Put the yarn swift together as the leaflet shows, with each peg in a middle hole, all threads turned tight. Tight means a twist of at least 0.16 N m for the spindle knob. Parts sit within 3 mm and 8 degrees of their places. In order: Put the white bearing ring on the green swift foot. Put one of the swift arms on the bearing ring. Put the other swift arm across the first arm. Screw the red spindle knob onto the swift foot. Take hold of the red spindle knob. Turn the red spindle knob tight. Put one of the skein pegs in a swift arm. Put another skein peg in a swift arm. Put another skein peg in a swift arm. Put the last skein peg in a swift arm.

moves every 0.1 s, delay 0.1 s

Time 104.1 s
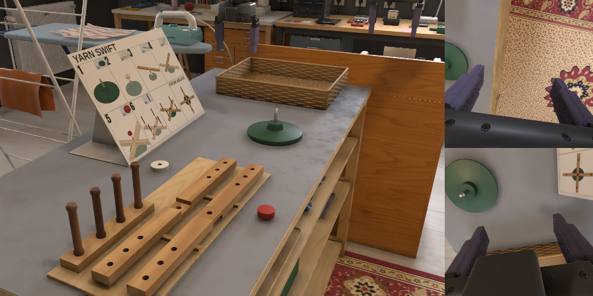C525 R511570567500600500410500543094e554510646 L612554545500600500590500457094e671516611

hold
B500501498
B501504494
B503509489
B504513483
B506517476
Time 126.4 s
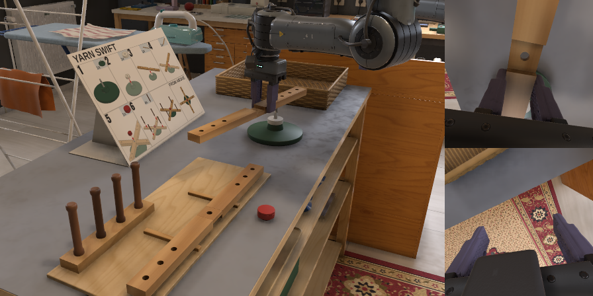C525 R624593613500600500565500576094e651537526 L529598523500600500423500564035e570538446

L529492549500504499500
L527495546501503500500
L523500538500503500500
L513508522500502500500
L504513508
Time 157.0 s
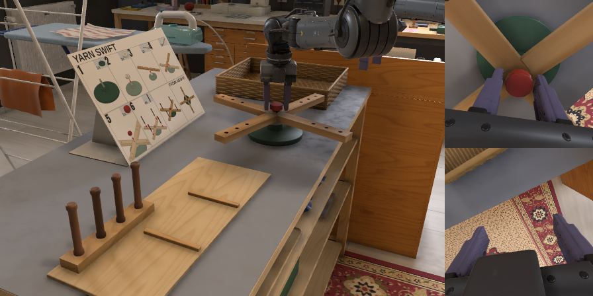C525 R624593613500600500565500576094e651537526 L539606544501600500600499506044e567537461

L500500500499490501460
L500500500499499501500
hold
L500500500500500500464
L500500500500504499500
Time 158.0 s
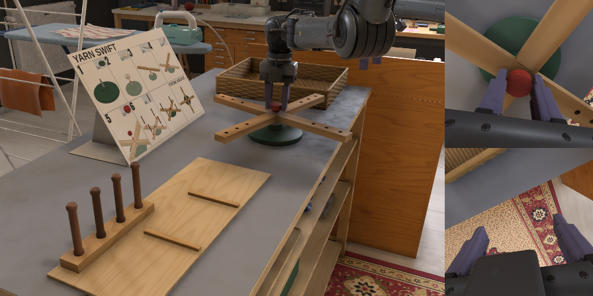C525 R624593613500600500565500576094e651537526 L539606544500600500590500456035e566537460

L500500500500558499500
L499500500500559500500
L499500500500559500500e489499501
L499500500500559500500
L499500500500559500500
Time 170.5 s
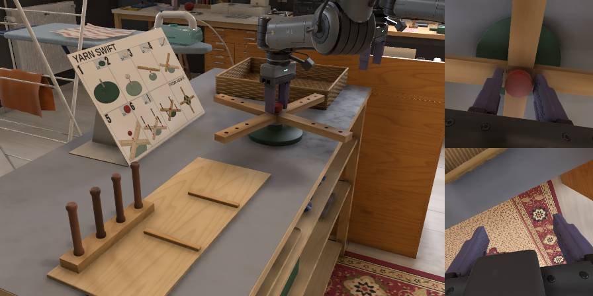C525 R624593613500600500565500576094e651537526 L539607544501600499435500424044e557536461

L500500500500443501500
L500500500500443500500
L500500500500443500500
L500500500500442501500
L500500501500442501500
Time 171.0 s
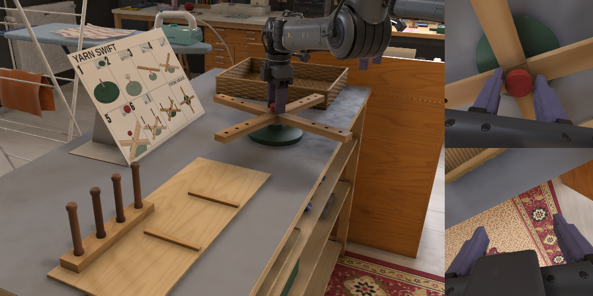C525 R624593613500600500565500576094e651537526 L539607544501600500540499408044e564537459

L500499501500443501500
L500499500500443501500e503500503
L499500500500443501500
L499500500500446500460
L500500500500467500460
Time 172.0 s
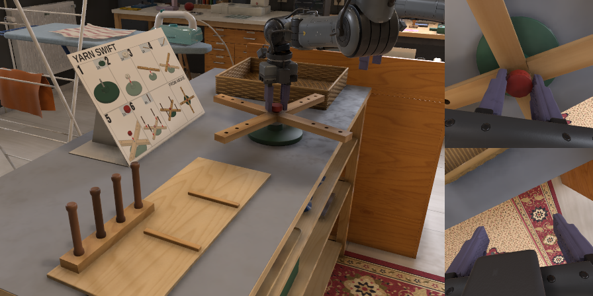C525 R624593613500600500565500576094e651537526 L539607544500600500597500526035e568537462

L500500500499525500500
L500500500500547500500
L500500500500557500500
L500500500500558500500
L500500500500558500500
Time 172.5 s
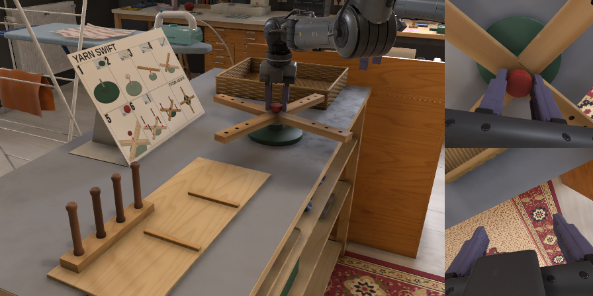C525 R624593613500600500565500576094e651537526 L539607544500600500594500466035e566537460

L499500500500559500500
L499500500500559500500
L499500500500558500500e488499500
L499500500500558500500
L499501500500558500500
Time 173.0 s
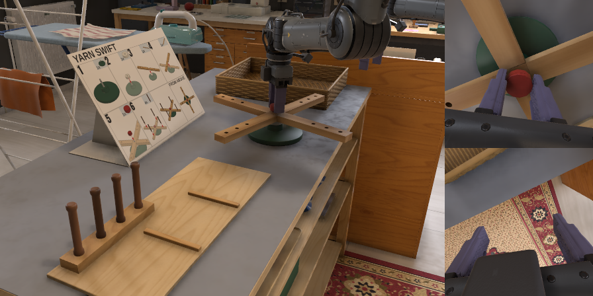C525 R624593613500600500565500576094e651537526 L539607544500600500511500401035e562537459

L499501500500558500500
L499501501500558500500
L499501501501559500500
L499501501501559500500e477495509
L500501501500558500500
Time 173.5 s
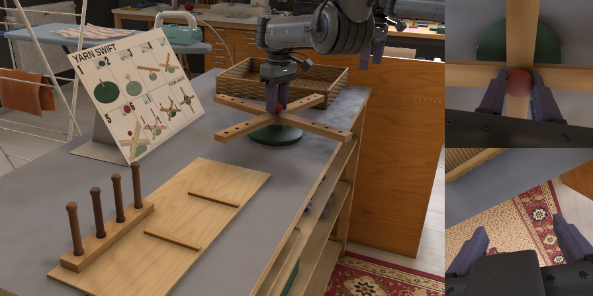C525 R624593613500600500565500576094e651537526 L539607544500600500415500447035e555536462

L500501501501558500500
L500500501501559500500
L500500501500559500500
L500500501500558500500
L500500501500558500500
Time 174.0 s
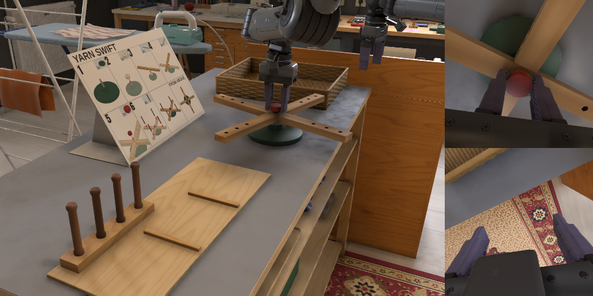C525 R624593613500600500565500576094e651537526 L539607544500600500416500554035e540531467

L500500501500558500500
L501500501500558500500
L501500501500558500500
L501501500500558500500
L501501500500558500500
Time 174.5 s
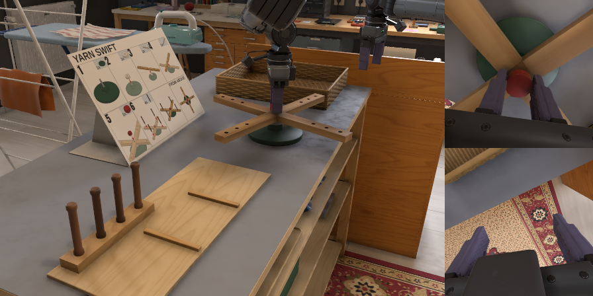C525 R624593613500600500565500576094e651537526 L539607544500600500512500599035e525523472

L501501500500556500500
L500501500500547500500
L500500500500537500500
L500500500500533500500
L500500500500530500500
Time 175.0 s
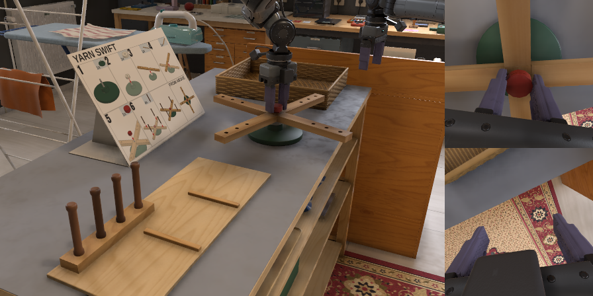C525 R624593613500600500565500576094e651537526 L539607544500600500588500548035e517516477

L500500500500519500500
hold
hold
L500500499500502500511
hold
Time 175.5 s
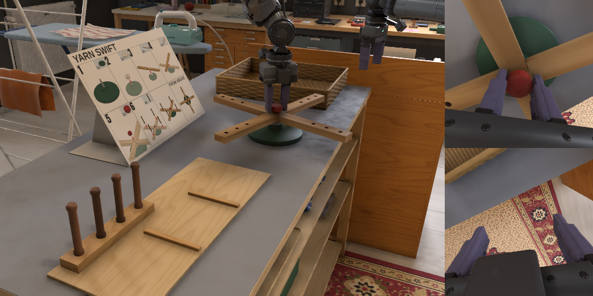C525 R624593613500600500565500576094e651537526 L539607544500600500598500522035e515514478

hold
hold
hold
L500500501
hold
hold
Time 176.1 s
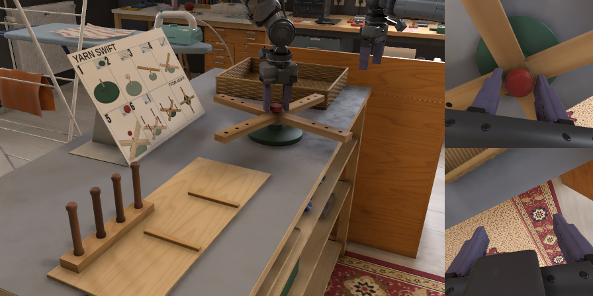C525 R624593613500600500565500576094e651537526 L539607544500600500598500521046e515513478

L500487500500499500500
L498475498500498500490
L488473487500495500500e481488488
L479478473500492500500e469479480
L471485461500491500500e462470472
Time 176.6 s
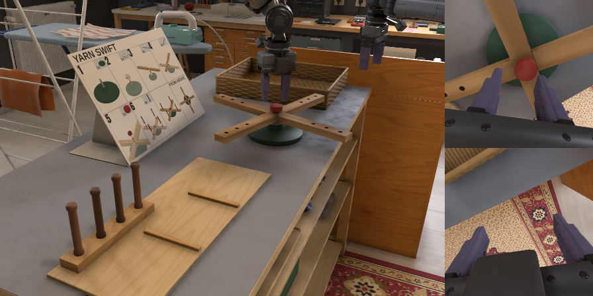C525 R624593613500600500565500576094e651537526 L535597540500600501597500526046e511511475

L466492455499491500500e465470464
L465495453499491499500e474478455
L466495453500491499500
L466495453500491500500
L465495453499492500500
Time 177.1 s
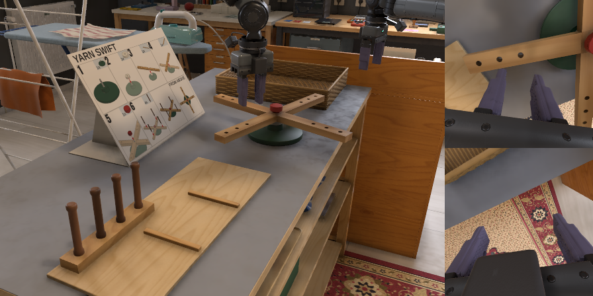C525 R624593613500600500565500576094e650537526 L515592512500600500590500544036e494496447

L465495454500492500500
L465495454500491500500
L465495453500491500500
L465495454500491500500
L465495453500491500500
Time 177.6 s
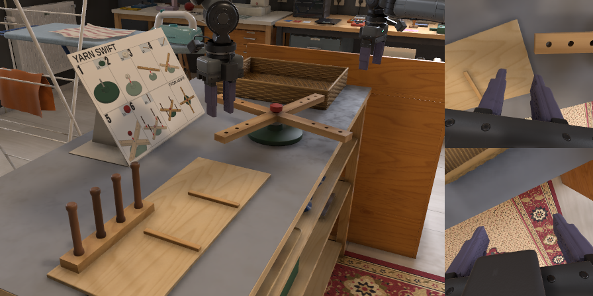C525 R624593613500600500565500576094e650537526 L497590489500600500582500557036e492487426

L465495453500491500500
L465495454500491500500
L465495454500492500500
L465495454500492500500
L465494454500491500500
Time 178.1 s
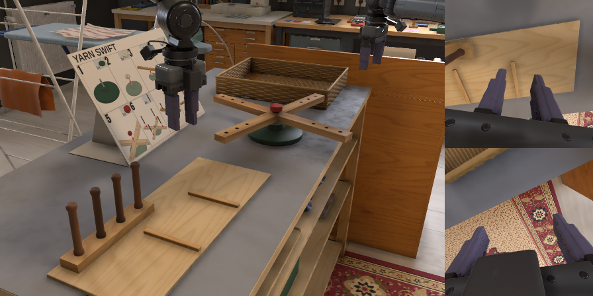C525 R624593613500600500565500576094e650537526 L476587460500600500570500571036e497474404

L465494454500491500500
L467496454500491500500
L473505463500493500500
L481513475500495500500
L490518488
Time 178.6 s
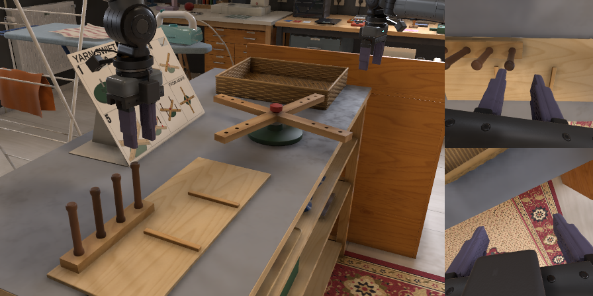C525 R624593613500600500565500576094e651537526 L460588439500600500559500581036e500470399

L497518496
L500511500
hold
hold
hold
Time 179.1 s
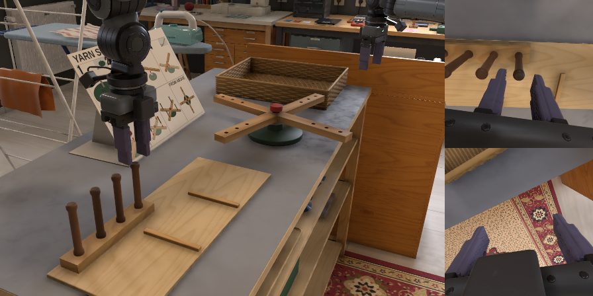C525 R624593613500600500565500576094e651537526 L459593438500600500558500581036e499473400

L500508501
L500516501
L500519501
L500517500
L500515500
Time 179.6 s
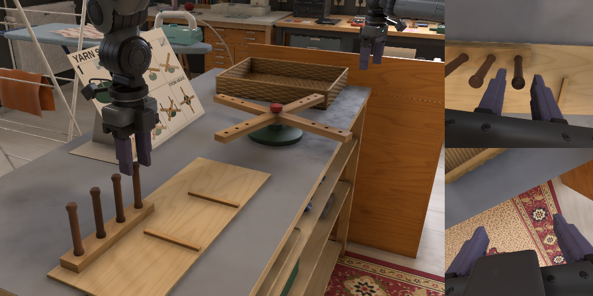C525 R624593613500600500565500576094e651537526 L459599438500600500558500581036e499476403

L500513500
L500508500
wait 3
L500500500500500500464
hold
hold
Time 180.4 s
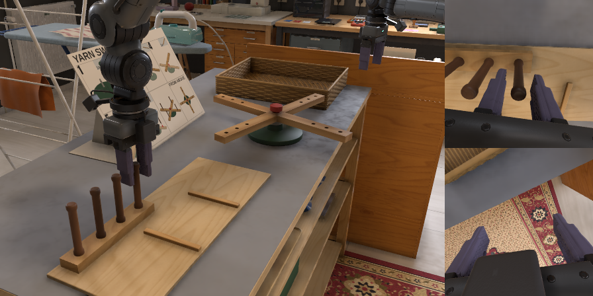C525 R624593613500600500565500576094e651537526 L459604438500600500558500581036e499480405

hold
hold
hold
hold
hold
L500487501
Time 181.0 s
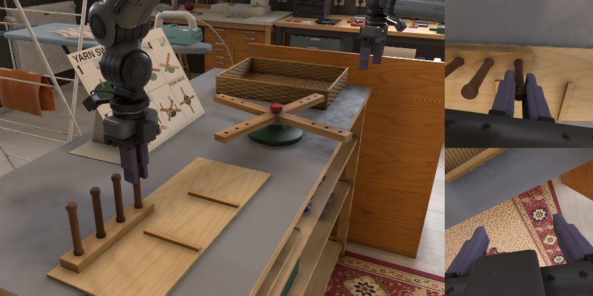C525 R624593613500600500565500576094e651537526 L459604438500600500558500581016e499480405

L501475503
L508472512
L520476525
L530484536
L535490543
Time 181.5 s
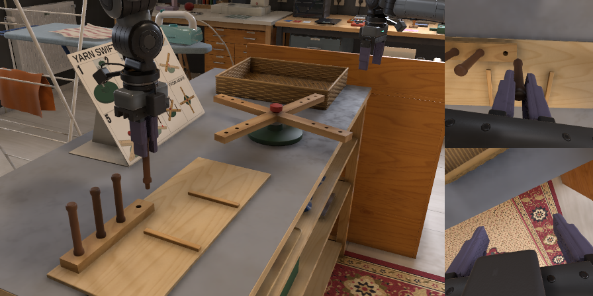C525 R624593613500600500565500576094e651537526 L465592446500600500558500581016e499474401

L537494546
L537494546e492509518
L537494546
L536494546
L537495546
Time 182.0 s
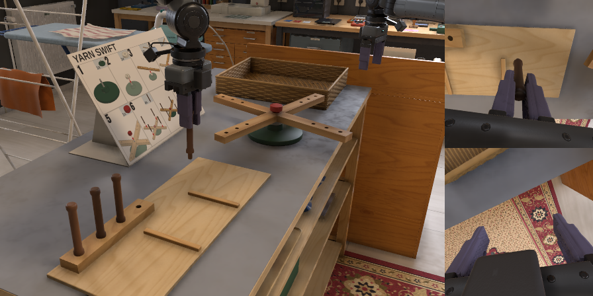C525 R624593613500600500565500576094e651537526 L485588471500600500558500581016e496478408

L537494546
L537494547
L536494546
L536494546e496517547
L537494547e493508554
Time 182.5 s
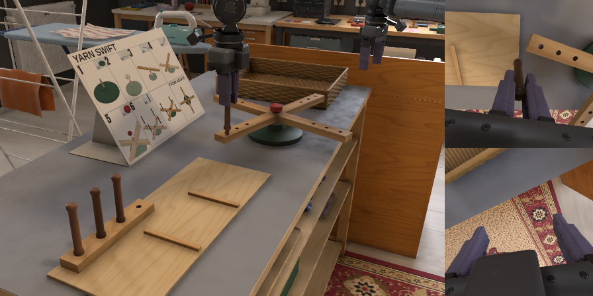C525 R624593613500600500565500576094e651537526 L508584500500600500558500581016e492490432

L537493547e492496562
L537493546e493486567
L536494545e498482569
L536494545e506486566
L537493545e514489563
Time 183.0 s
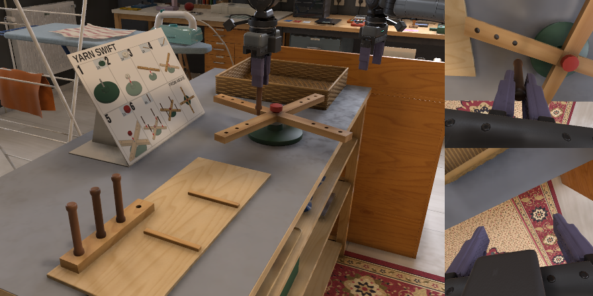C525 R624593613500600500565500576094e651537526 L528581526500600500558500581016e491485469

L538493546e519487562
L537494546e524489558
L536494546e529494552
L537493546e533490550
L537493546e537490547
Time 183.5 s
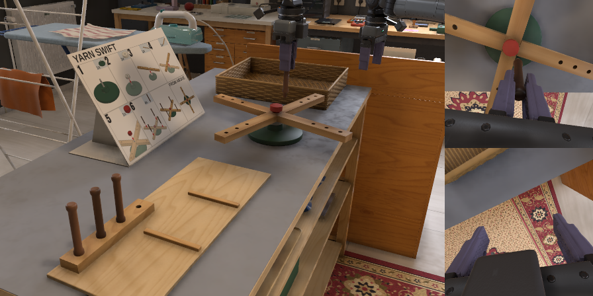C525 R624593613500600500565500576094e651537526 L547578549500600500558500581016e502480495

L536493546
L536496544
L530505537
L523514528
L512519515
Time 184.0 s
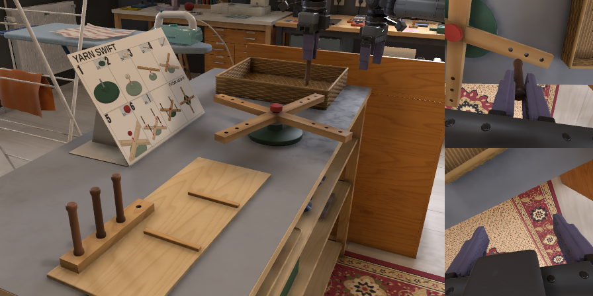C525 R624593613500600500565500576094e651537526 L565577572500600500558500581016e524479517

L503519504
L499514500
L499509499
L500506500
L500505500
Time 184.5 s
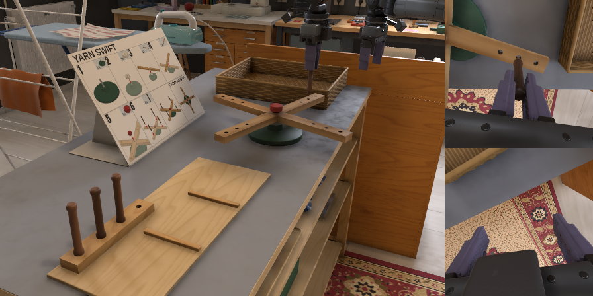C525 R624593613500600500565500576094e651537526 L567585574500600500558500581016e532483519

hold
hold
hold
L500503500
L500506500
L501507500
